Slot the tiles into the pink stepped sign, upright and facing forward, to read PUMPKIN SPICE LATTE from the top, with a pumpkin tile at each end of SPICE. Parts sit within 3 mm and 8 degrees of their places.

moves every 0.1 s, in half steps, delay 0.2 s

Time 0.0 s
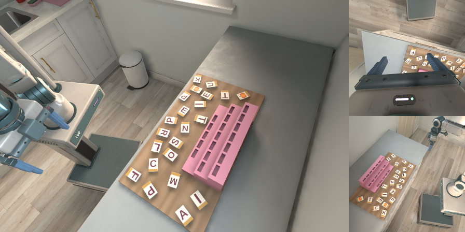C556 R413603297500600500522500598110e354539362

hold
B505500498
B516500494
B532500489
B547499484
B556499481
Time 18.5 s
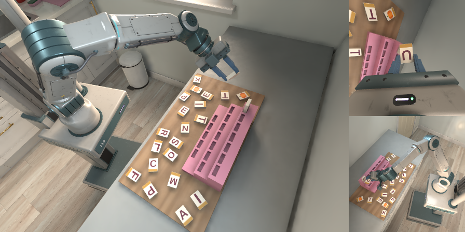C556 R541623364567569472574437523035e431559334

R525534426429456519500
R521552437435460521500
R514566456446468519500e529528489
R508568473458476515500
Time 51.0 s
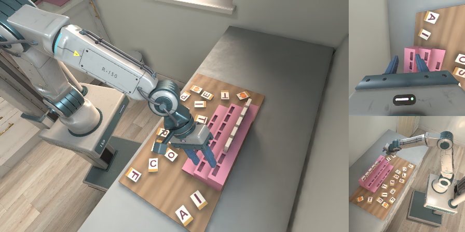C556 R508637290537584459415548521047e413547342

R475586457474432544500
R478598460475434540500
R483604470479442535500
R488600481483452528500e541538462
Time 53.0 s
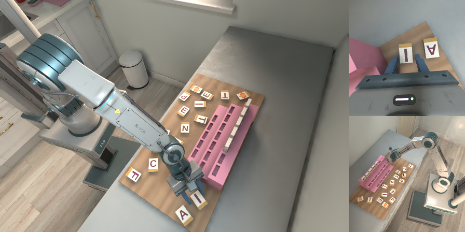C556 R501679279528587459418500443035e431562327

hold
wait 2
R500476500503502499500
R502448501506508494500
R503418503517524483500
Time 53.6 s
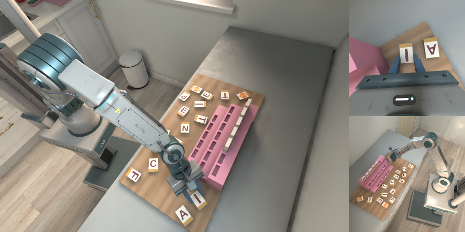C556 R501678279528587459418501443035e430561327

R509406512529540472500
R517404519541554464500
R523410523547560458500
R526424528549564454500
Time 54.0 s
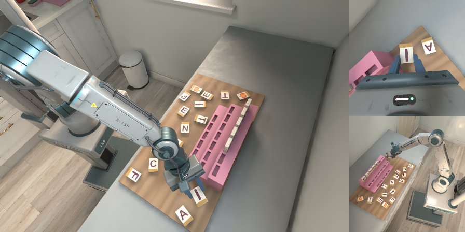C556 R503660281535588467408524468035e417554326

R529434532549564454500
R532444535549564454500
R533452533549564454500
R532460535549566454500
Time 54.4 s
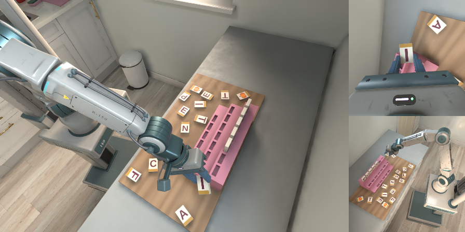C556 R509645287550583477420555523035e409550328

R532466535551566454500
R531472537549564454500
R530478534549564454500
R530486534548564456500
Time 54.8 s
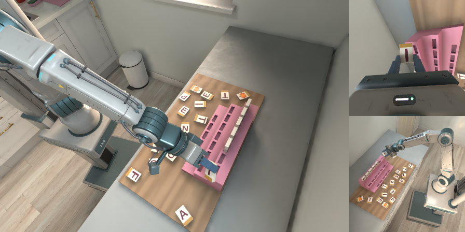C556 R515638294566572477462558572035e408547334

R529494532548562456500
R526502528545560457500
R521508525542558460500
R517516519538550467500
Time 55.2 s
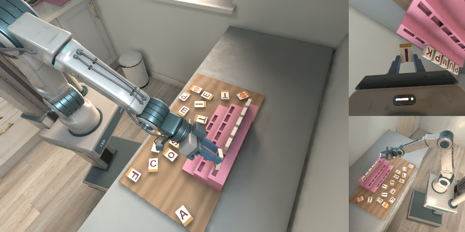C556 R521636300574558467515533593035e413546343

R512520513531542473500
R506522506523530478500
R504518506514520484500
R501512503509512493500
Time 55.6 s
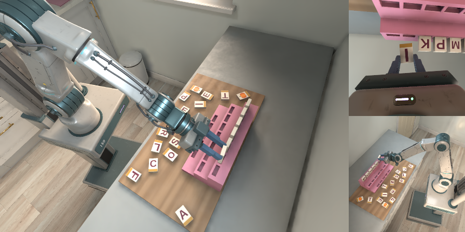C556 R524640303574551457547506588035e419548346

R502508501505506498500
R500502500
R500500500501500498500
hold
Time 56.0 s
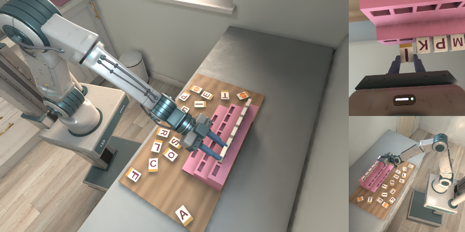C556 R524642303573550454553500585035e421549346

hold
R500502500
R500504500e501502492
R500508500e503504491
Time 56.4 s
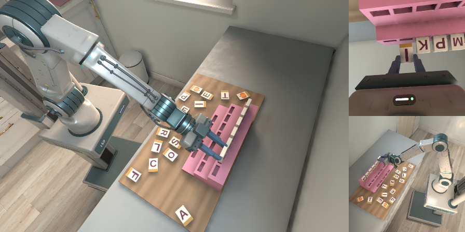C556 R524642303574550455552500585035e421549346

R500512500500502500500e506504494
R501512503
R501512503
R499512502
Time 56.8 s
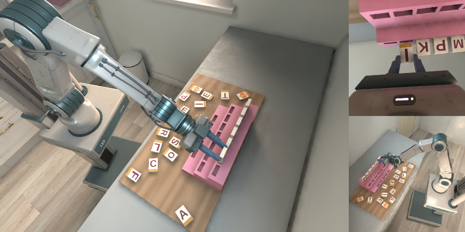C556 R524644304573550454553500585035e422550344

R500512500
R500512500
R500512500
R498510499
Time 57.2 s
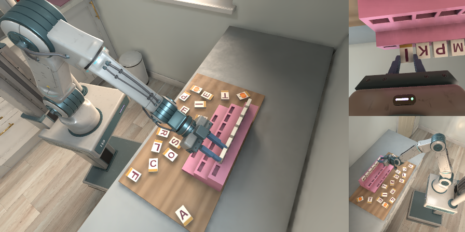C556 R524646304573550454553500585035e424551343

R499506497
hold
R500502500
hold
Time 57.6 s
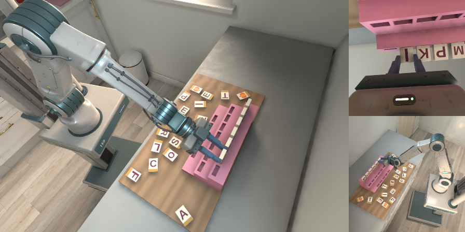C556 R524648304573550454553500585035e424552343

R500502500500500500510
R500502500500500500505
R499502497
hold
R498496499
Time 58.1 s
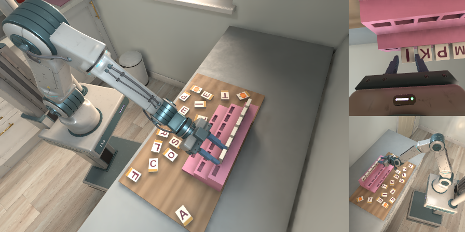C556 R524648303573550454553500585040e425552343

R492492505
R484488509502500501500
R478486513
R475486516509502503500
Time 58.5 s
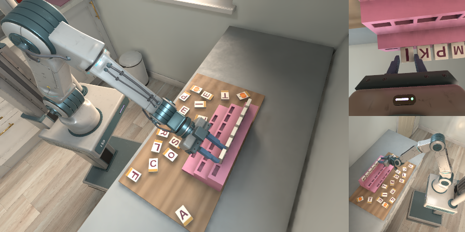C556 R522647304573550454553500585040e423551344

R471496528533506508500
R469506538555512513500
R465518545564514517500
R468524552564516517507
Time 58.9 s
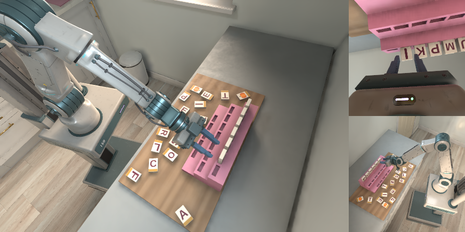C556 R516646309569562462557486581040e416547347

R470524549558516517500
R472524549553516519500e517500553
R463534555559522526500
R456544563567528533500
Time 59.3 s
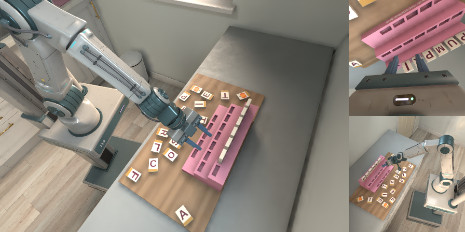C556 R510651320558580485568462563047e416545356

R454550568571530539500
R456550569570532542500
R457552567568532548500
R460550562563530550500
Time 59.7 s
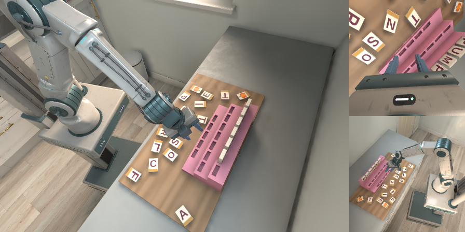C556 R502660333537591517588460526047e423548358

R468548554556528550500
R474542542547524547500
R484532526536518536500
R491520514525510526500
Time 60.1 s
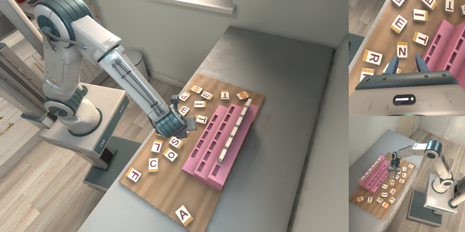C556 R495669344513587548599488496047e436557354

R496510505512504513500
hold
R500500500
hold
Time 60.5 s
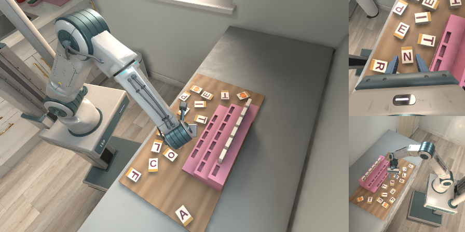C556 R494672346505582557600500490047e441562352

R501504498
R500520500
R500534500
R500534500
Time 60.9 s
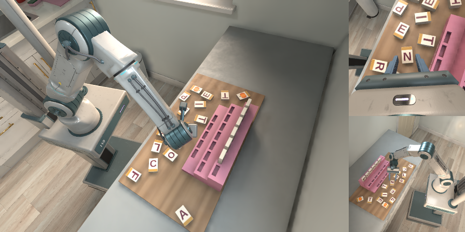C556 R494673346506582557600500490047e442562351

R501524498
R500512500
hold
hold
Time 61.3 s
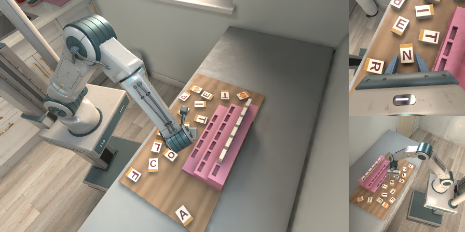C556 R494679346505582557600500490047e445565350

R500500500500500500479
hold
hold
hold
